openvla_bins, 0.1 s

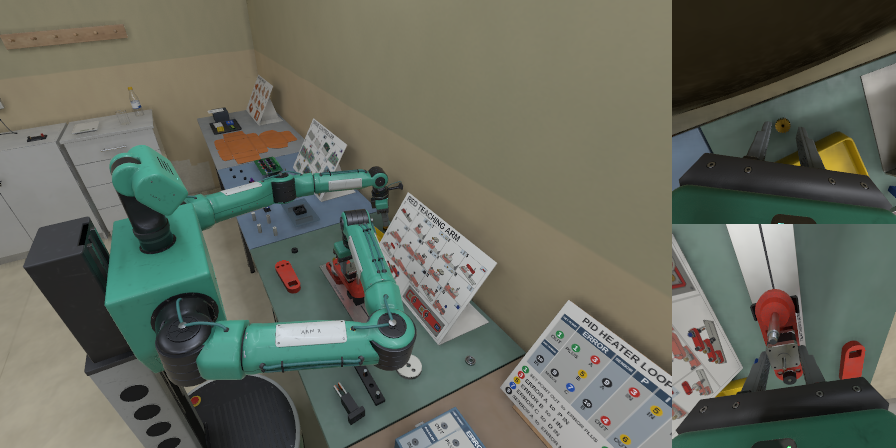R 48 140 1157, -4 70 71, -91 27 -31, 42. L 211 -15 1500, 24 80 55, -11 58 -80, 37. Base. Camera 1713, -4 -81 -58

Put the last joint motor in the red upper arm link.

128 128 128 128 128 128 73 128 128 128 128 128 128 86 128 128 128
